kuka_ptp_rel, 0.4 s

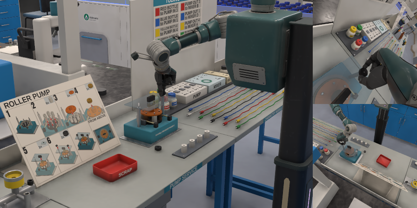R joints 81 36 -100 99 54 -103 135, 545 -172 164, -1 -1 -100, 35 -94 1, 9, tips 15 30 124, 15 65 125, 7 43 71, -10 40 62, -21 40 56. Torso joints 786. Base. Camera -528 1342 768, 56 -76 -33, -81 -59 0

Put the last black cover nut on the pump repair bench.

PTP_REL {A1 3.69, A2 13.41, A3 -6.19, A4 11.05, A5 -11.76, A6 30.20, A7 -37.47}
GRIP(0.0)
SET_thumb({thumb_x 0.5, thumb_y 2.1, thumb_z -0.7})
SET_index({index_x 0.7, index_y -1.1, index_z -0.1})
SET_middle({middle_x 0.1, middle_y 0.1, middle_z -3.6})
SET_ring({ring_x 0.1, ring_y 0.4, ring_z -2.9})
SET_little({little_x -0.6, little_y 1.3, little_z -2.4})
